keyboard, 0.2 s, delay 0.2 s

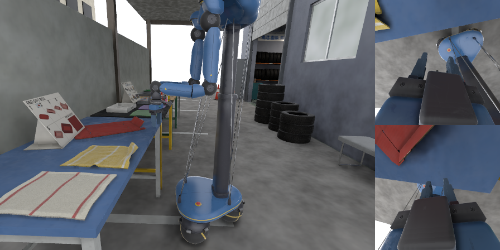R -283 334 1634, -9 97 -23, -20 21 96, 30. L -185 320 1210, 0 100 0, 37 0 93, 50. Base. Camera 1232, 1 26 97, 100 -3 0

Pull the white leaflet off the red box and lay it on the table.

R> a8 f3 s5 k4 e6 j1
